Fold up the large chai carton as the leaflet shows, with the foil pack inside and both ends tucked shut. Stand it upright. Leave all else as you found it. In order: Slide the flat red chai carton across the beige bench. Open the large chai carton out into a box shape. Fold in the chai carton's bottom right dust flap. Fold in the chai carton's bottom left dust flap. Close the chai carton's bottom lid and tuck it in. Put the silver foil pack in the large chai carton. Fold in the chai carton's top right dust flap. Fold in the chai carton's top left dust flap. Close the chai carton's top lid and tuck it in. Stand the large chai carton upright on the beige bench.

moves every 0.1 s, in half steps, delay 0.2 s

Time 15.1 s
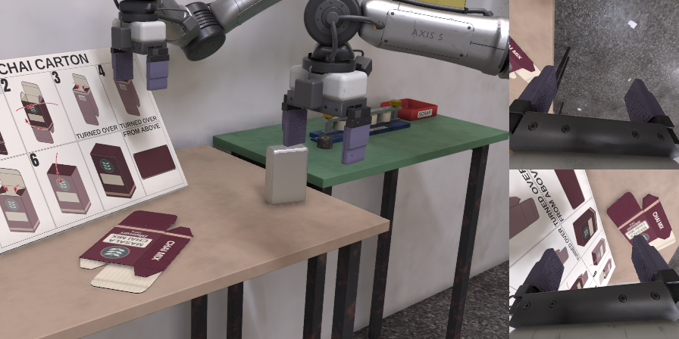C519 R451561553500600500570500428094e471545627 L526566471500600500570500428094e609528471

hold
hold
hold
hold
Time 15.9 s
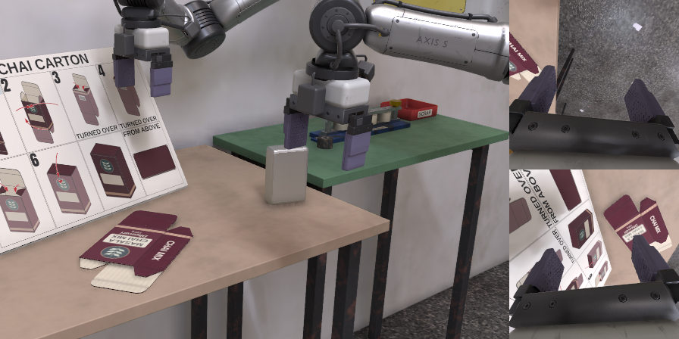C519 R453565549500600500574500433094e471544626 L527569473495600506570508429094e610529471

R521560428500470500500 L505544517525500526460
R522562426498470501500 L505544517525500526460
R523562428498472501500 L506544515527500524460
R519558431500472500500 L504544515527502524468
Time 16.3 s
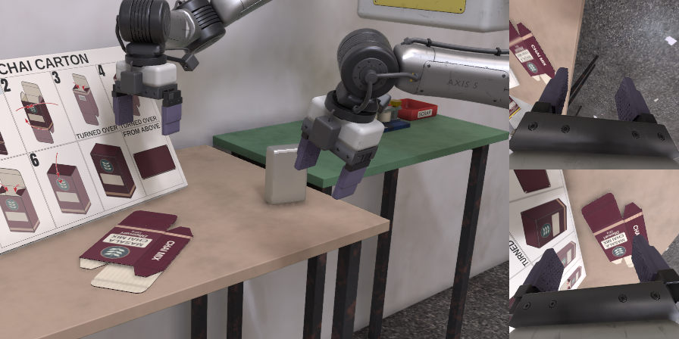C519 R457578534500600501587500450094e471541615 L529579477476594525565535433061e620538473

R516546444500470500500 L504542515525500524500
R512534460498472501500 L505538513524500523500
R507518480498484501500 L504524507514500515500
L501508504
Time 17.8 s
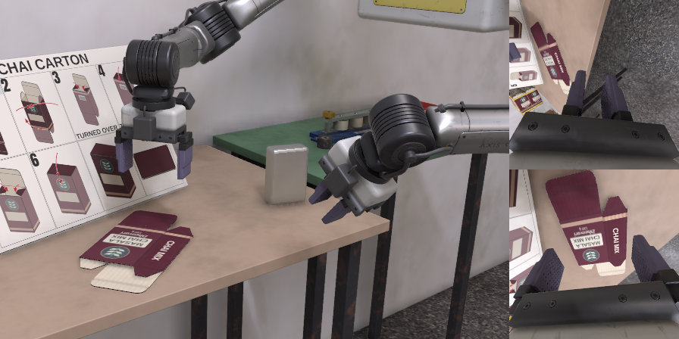C519 R462591519500600500597500475094e479542599 L530590481456578545554563444024e629549479

R497592480500498500500 L510544516527500524500
R495586481 L510542516525500524500
R493572487 L506540515525500526500
R496558493 L506540515527500526500
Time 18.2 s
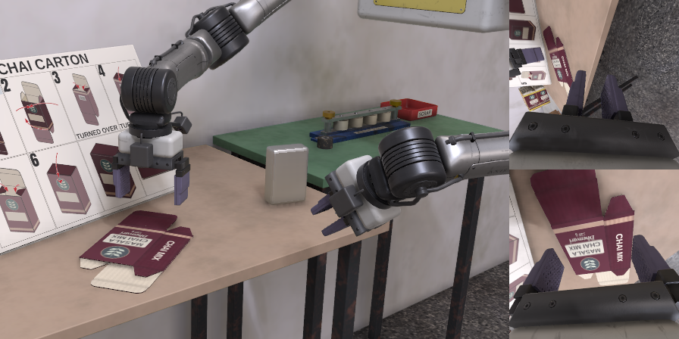C519 R461604516500600500597500475094e485544593 L531596483448565555545576453024e632555484

R499542498 L508540514527500524500
R500526500 L510538514524500523500
R498512501 L504524509514500513500
hold
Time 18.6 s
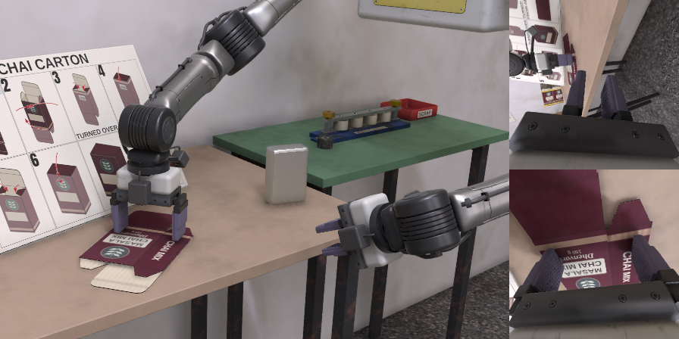C519 R461618514500600500597500475094e492545584 L533605486438542566529591470024e631564492

L501500498500500500500
hold
hold
hold
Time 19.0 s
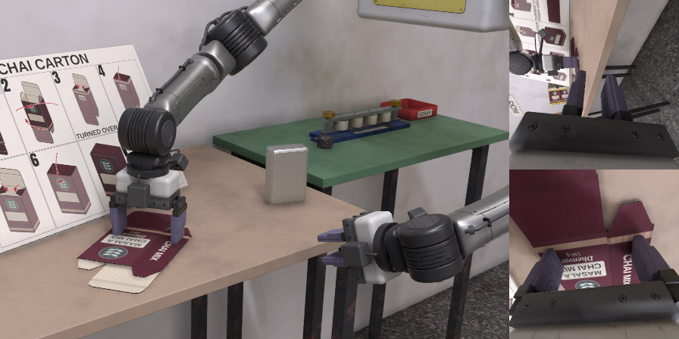C519 R460618513499600500597500475094e493545584 L533608487435533569523594476024e630567495

hold
L502500501
L503500503
hold
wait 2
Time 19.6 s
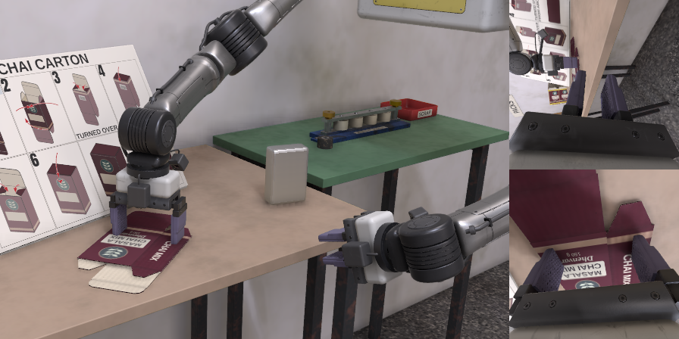C519 R460618513499600500597501475094e493545584 L534608487435533569523594476024e630567495

R527508509501484498500 L505516505511500510500
R550508518501468498500 L509534510522500521500
R561508528499462498500e478532559 L513542519527500524500
R559508528499462498500 L511540518525500524500
R560508524501462498500 L507530511520500520500
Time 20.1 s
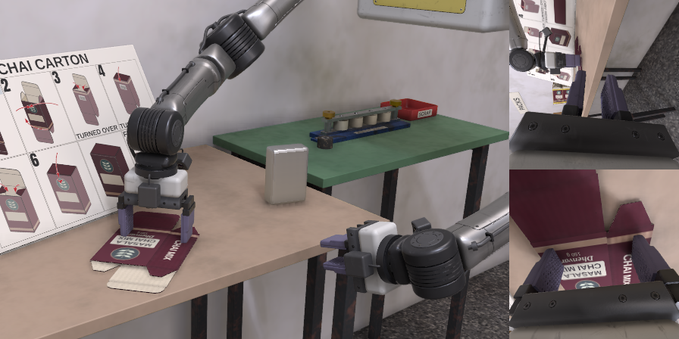C519 R465618514499600500599501487094e491548589 L534612488433523571516597484024e627569498

R561508521501462498500 L506520507514500513500
R562508523501462498500 L505510503508500506500
R560508524501462498500 L502504501
R560508524501462498500
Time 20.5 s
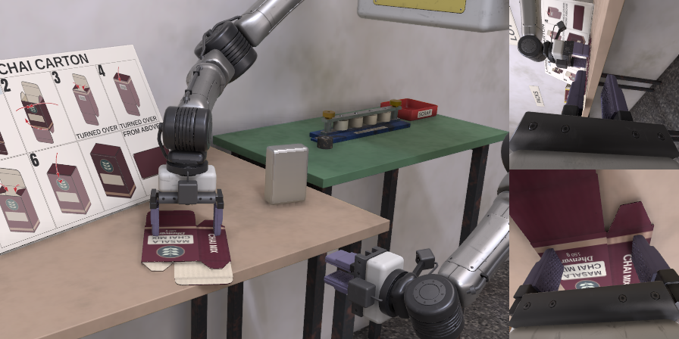C519 R477618519499600500599501515094e488553598 L536618491431501573501600499024e617571504

R560508524501462498500 L502500499500500500500
R562508523501462498500
R558508524501464498500
R549508520501464498500
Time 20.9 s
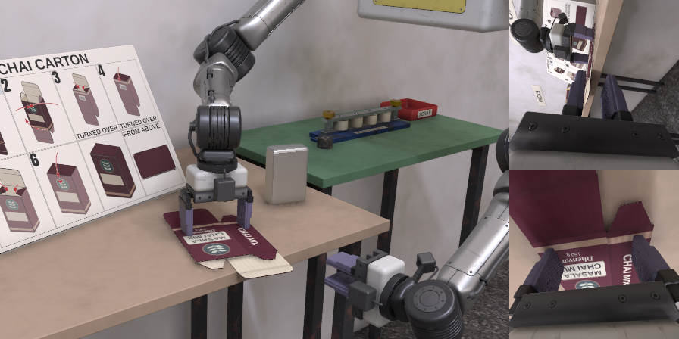C519 R490618524499600499590501543094e487555604 L536619491431500573500600500024e616571504

R537508515501464498500
R521508511501476498500
hold
hold
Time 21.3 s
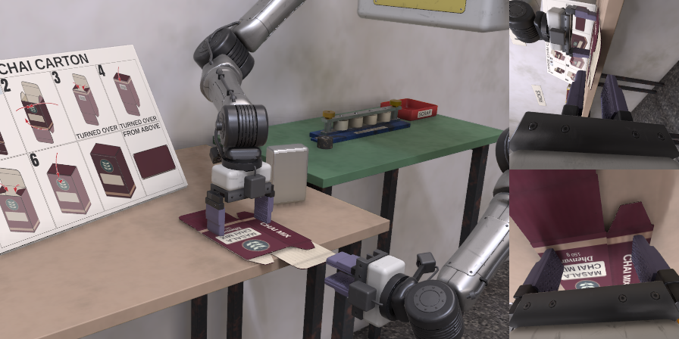C519 R499618527499600499576501565094e487556607 L536619491431500573500600500024e616571504

hold
L480502526
L457502548
L448500561e485512522
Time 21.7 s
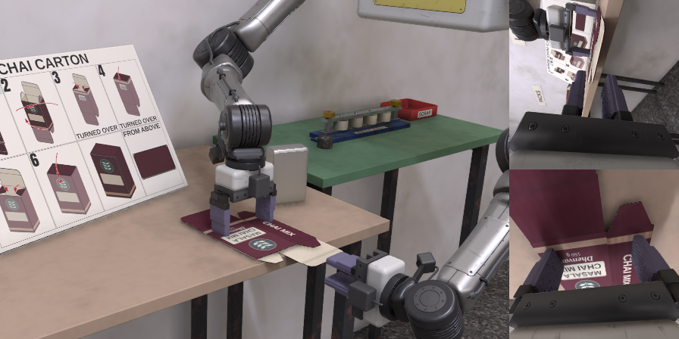C519 R500618527500600499573501568094e487556607 L536619491431500573500600500024e616571504

L452500554500500500476e486508518
L469500533
L487500514
L501500502
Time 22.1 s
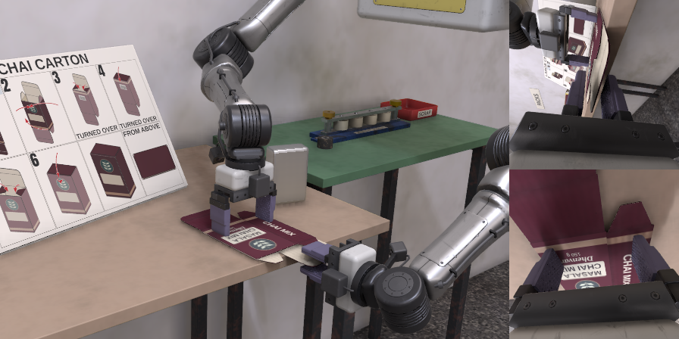C519 R500618528500600499573501568094e487556607 L526619502431500573500600500024e613574508

hold
hold
hold
hold
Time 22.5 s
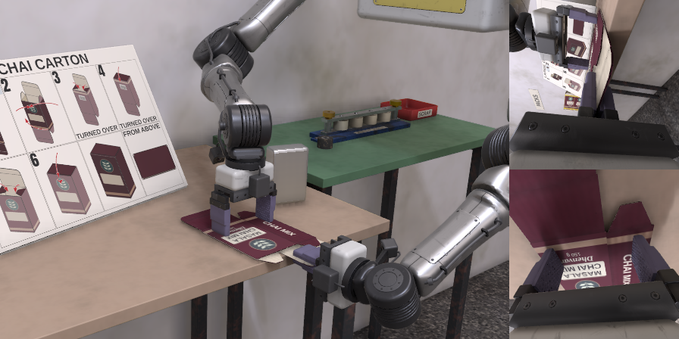C519 R500618528500600499573501568094e487556607 L524619503431500573500600500001e612574509

R501464498502516499500 L502498499505500495500
R501422489502532499500 L502496499511500487500
R496406468500536500500e487470474 L500494500518500481500
R494416452502536499474e495468456 L498492499524500475500
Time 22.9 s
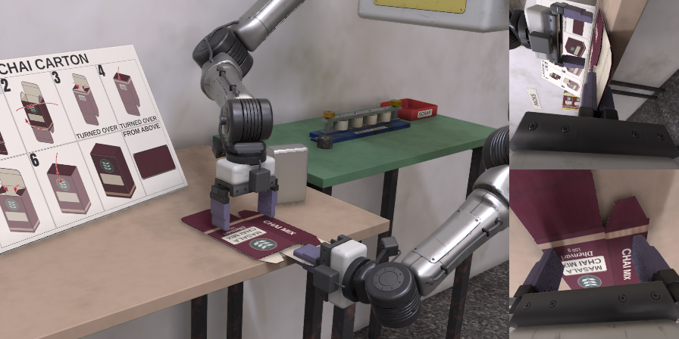C519 R501613527500600500578500562094e486556607 L525619504431500573503600503001e612574509

R495422435502536499500 L499494498526500473500
R496434429500542500500 L499494498526500473500
R498460453500564500500 L500494500525500471500
R498488486500588500500 L498494499525500471500
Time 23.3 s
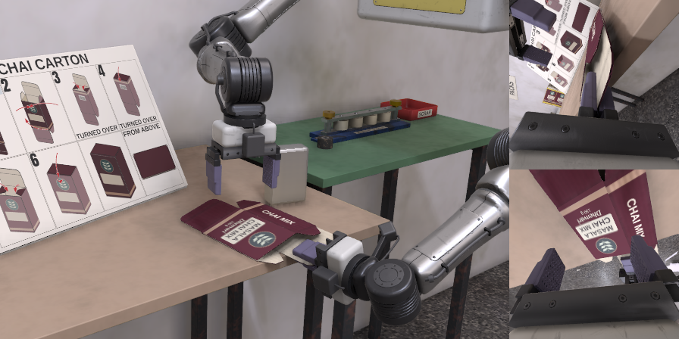C519 R499595516500600500593500538086e485550598 L524617503431500573521596520001e614574508

R501502502500600500500 L498496501526500473500
R501502504500602500500 L498496501526500473500
R502500499498602501500 L497494497525500471500
R500502500500602500500 L497496495525500471500
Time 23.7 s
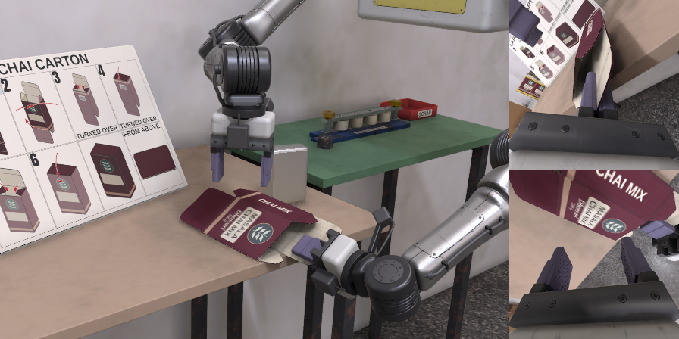C519 R499591512500600501596500472068e491551593 L524615503431499573540583538001e614574507

R500502500500602500500 L497496495525500471500
R500500500501602502500e526520497 L497496497525500471500
R501500502501602502500 L497498497525500471500
R502500499500602500500 L495498495525500471500e493490489
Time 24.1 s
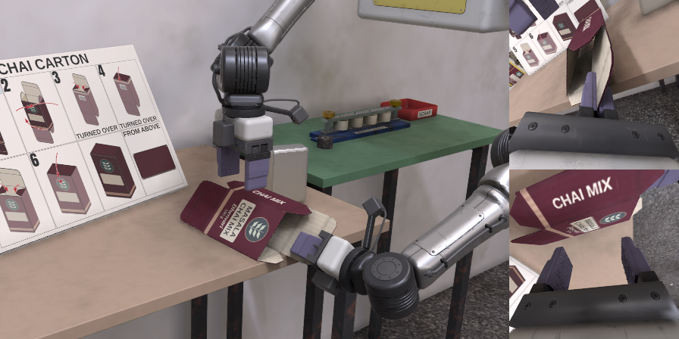C519 R499591512500600500549500413068e497557593 L523614502431500573556564553001e614573506

R500502500500602500500 L495498495525500471500
R500502500500602500500 L497500495525500471500
R501502502500602500500 L495500497525500471500
R502500499500594500500 L495500497525500471500
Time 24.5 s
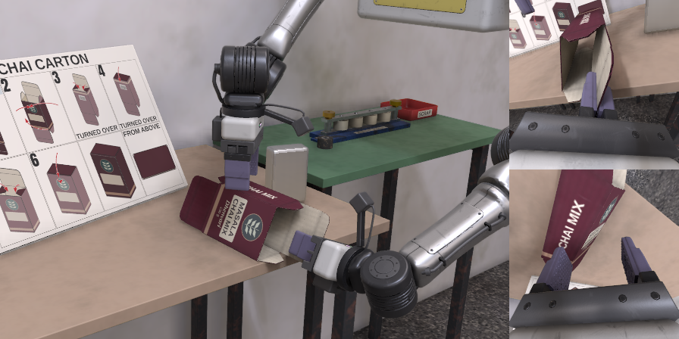C519 R499591512500600500474500403068e504561592 L522613501431500573567539563001e613571504

R502500499501558502500e519508495 L495502495525500471500
R500500500501520502500 L495502495526500473500
L495502497521500476500
L498504499516500481500
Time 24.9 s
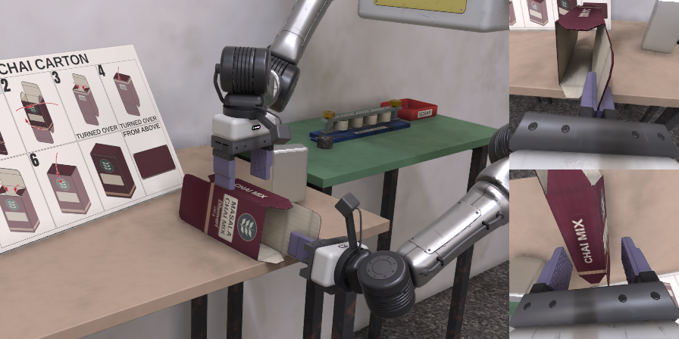C519 R499592512500600500427500431068e511565590 L521612500431499573572511568001e612570503

L499504498508500490500
hold
L501504502499500498500
hold
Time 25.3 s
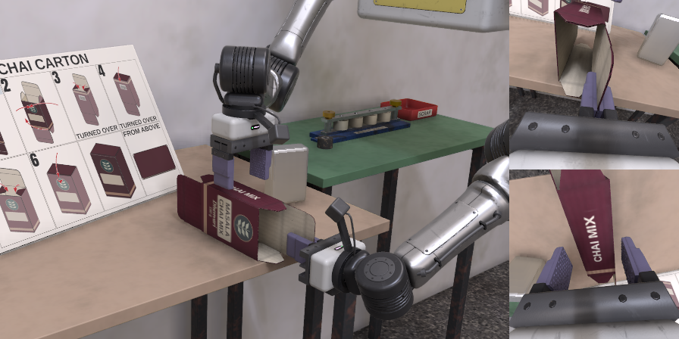C519 R499591512500600500427500431068e511565590 L520612499431499573573497569001e610569503

R501506502
R501534502501502498500
R501562502503502497497
R501562502
R501548502
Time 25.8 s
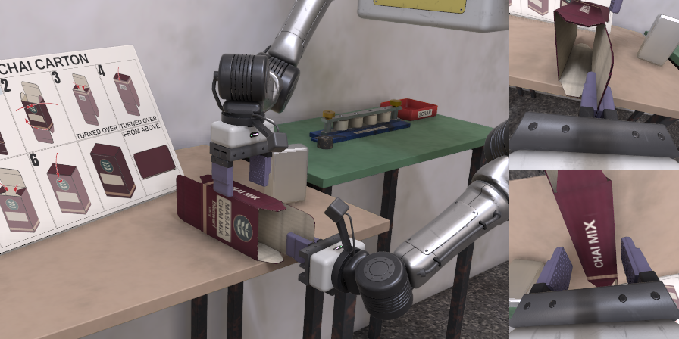C519 R499597512501600501427501432068e512565590 L520612499431499573573496569001e610569503

R501526502
R501508502500500500497
R500500500
R500500500500500500497
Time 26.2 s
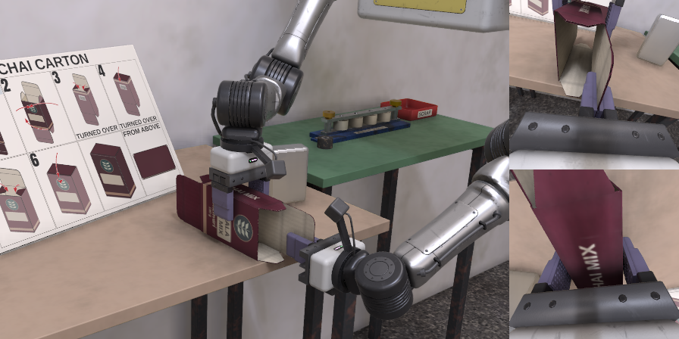C519 R499605512501600502427502432062e514567591 L520612499431499573573496569001e610569503

hold
R500500500500500500497
hold
R500500500500500500497
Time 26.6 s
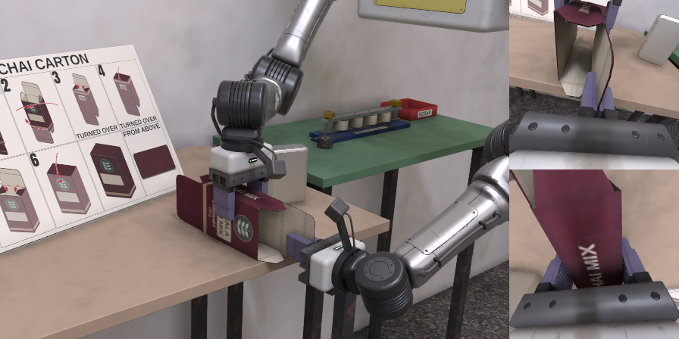C519 R499605512501600502427502432056e514567591 L520612499431499573573496568001e610569503

hold
R501500502500500500497
hold
L502504499
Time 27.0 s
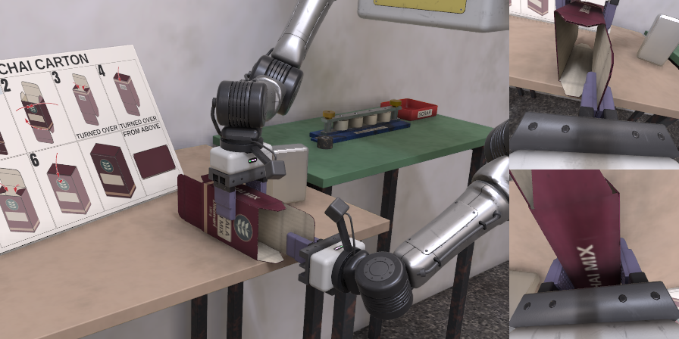C519 R499605512501600502427502432053e514567591 L520612499431499573573497568001e610569503

hold
L500500500500500500500
hold
R500500500
hold
L500500500500500500515
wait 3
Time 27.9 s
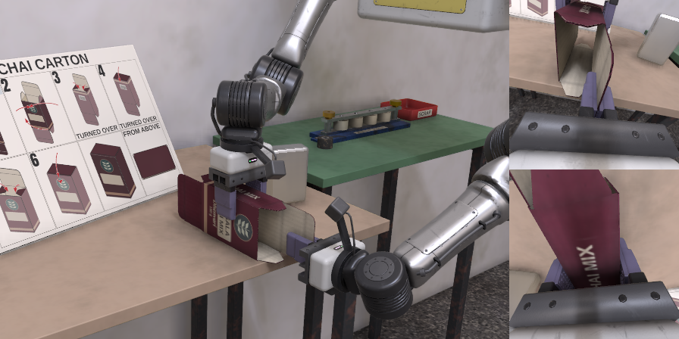C519 R499605512501600502427502432053e513567591 L520612499432499573573497568001e610569503

hold
R514498496498500501500 L525500483499500498500
R532496489 L563496457
R547496484498500501500 L593494436499500498500
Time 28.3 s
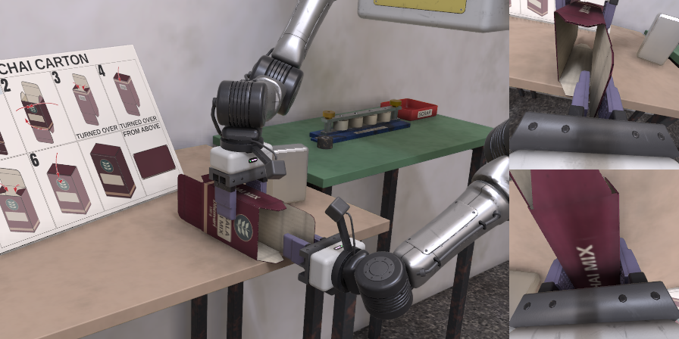C519 R499605512501600502427502432053e514567591 L520612499432499573573497568016e610569503

R551494481 L596492432499500498491
R534496487499472502500 L569486457500500500500
R511498495498430501500 L533478491
R499500502500404500500 L511474512501500502500e542496493
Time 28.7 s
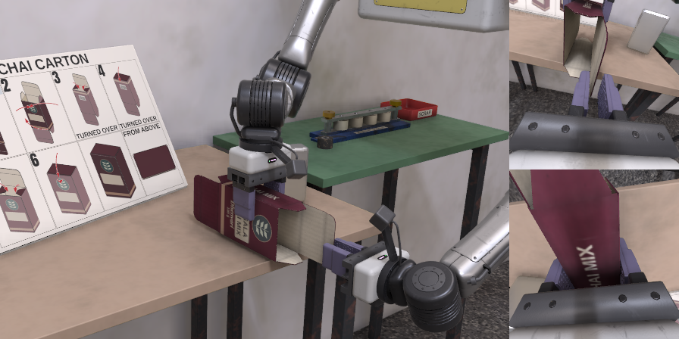C519 R508604509501600500427501432053e518568589 L537611488431501573573496569016e623568498

R497500503500398500500 L506472515
R499500498500396500500e457478503 L509472512
R501498498500396500500 L512474513499498502500
R500498500500396500500 L510472514
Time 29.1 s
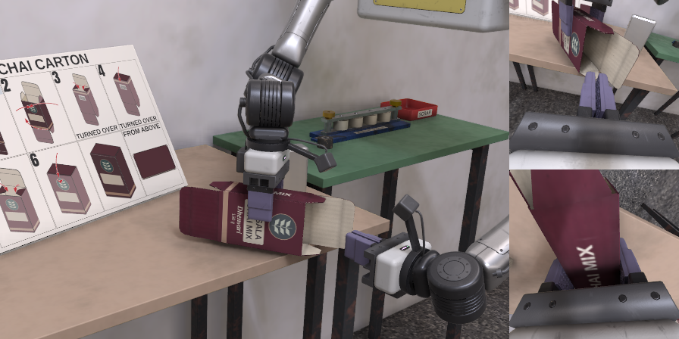C519 R509604509500600500482500402053e512565590 L542606488431500573573497569003e632567496

R501500502502396499500 L510472514
R500500500502398499500 L509472512
R498500499499398498500 L509474512
R498500501499396498500e467474498 L510472514499498502500
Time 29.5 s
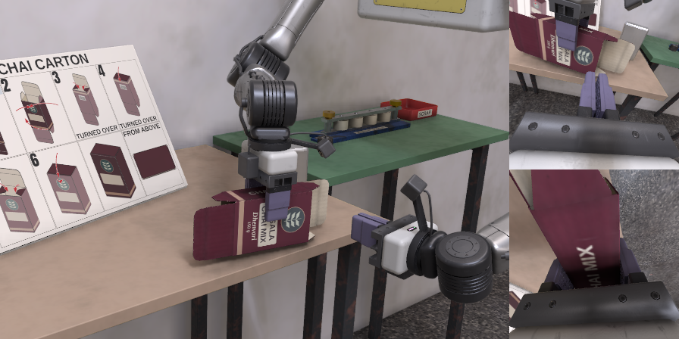C519 R510604509500600500558500418053e504560590 L544600491431500572572498569003e640567496

R499500502500396500500 L510472514
R500498500500396500500 L510472514
R501500498500396500500 L509472512
R500500500500396500500 L496482516
